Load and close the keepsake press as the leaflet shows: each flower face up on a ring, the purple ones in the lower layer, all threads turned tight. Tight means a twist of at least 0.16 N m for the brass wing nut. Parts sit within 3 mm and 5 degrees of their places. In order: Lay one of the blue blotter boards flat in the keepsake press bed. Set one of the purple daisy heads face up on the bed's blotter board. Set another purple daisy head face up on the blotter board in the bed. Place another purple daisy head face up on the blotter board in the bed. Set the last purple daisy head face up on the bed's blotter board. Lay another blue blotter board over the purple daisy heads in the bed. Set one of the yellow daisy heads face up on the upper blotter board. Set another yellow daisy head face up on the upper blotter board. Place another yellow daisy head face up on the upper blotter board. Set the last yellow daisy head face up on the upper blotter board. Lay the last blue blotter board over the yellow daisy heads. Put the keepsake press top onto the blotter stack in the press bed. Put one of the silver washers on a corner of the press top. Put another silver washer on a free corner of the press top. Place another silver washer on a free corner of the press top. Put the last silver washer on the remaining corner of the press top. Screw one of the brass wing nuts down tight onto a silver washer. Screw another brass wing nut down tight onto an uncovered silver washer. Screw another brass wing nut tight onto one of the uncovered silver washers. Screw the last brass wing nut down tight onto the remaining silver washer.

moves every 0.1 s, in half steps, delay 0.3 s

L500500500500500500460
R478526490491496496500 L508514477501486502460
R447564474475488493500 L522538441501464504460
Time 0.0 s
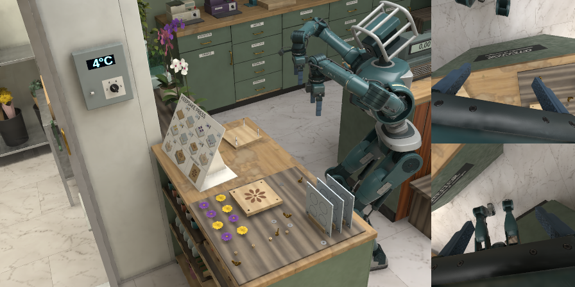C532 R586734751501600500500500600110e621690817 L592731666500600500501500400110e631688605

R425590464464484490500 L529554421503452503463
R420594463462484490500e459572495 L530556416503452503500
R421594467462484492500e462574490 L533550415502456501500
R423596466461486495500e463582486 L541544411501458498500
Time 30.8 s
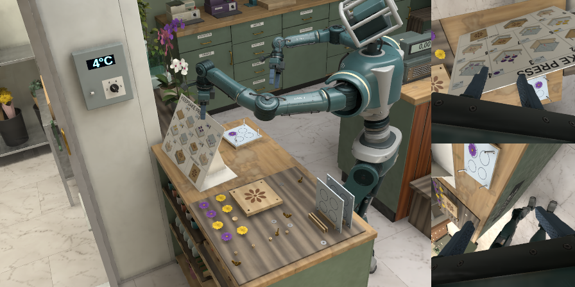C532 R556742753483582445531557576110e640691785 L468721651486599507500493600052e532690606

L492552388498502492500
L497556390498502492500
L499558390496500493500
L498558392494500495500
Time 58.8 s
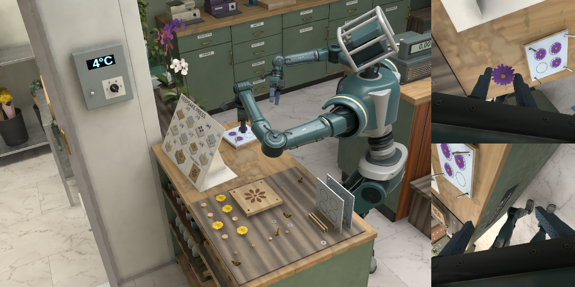C532 R555767753483582445531557576110e640717785 L511748667496599516502484599039e536719592

L514560606489494497500
L513568602489492497500
L511570593489492497500
L504544557493496498500
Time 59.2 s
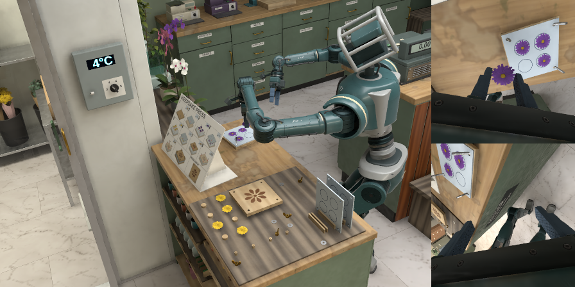C532 R556767753483582445531557576110e640717785 L516758693497600508497492600039e530720617

hold
hold
L499500496
L500504500
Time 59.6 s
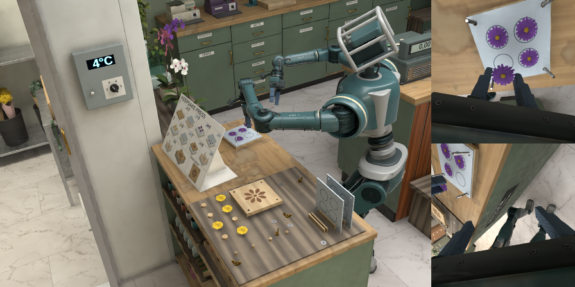C532 R556767753483582445531557576110e640717785 L518771712500600499492501600039e533724639

L500524500
L499544498
L498552499
L498548499
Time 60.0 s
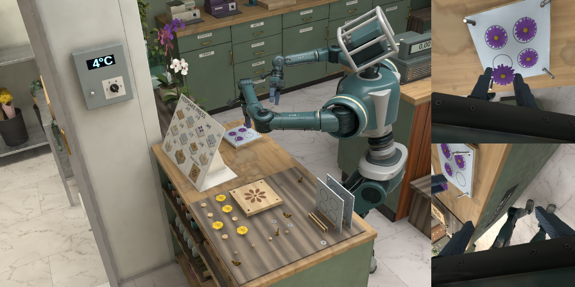C532 R556767753483582445531557576110e640717785 L518772712500600500492500600039e533724639

L499536498
L499524498500498500508
L500510500
hold
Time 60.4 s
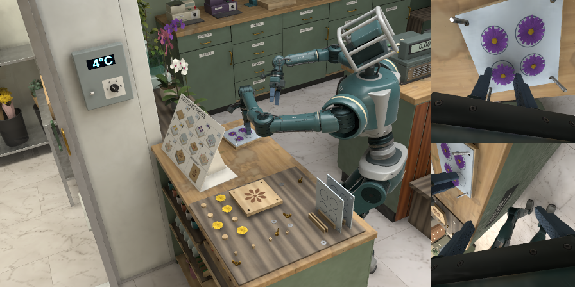C532 R556767753483582445531557576110e640717785 L518782711500600500492500600039e533729639

hold
hold
hold
R500496500 L500496500
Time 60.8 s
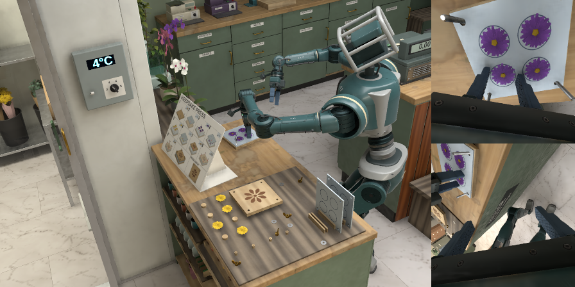C532 R556767753483582445531557576110e640717785 L518785711500600500491500600047e533731638

R500486500e500482500 L500486500e500484500
R500470500e500464500 L500470500e500466500
R500456500e500456500 L500456500e500456500
R500448500e500454500 L500448500e500454500
R500448500e500452500 L500448500e500452500
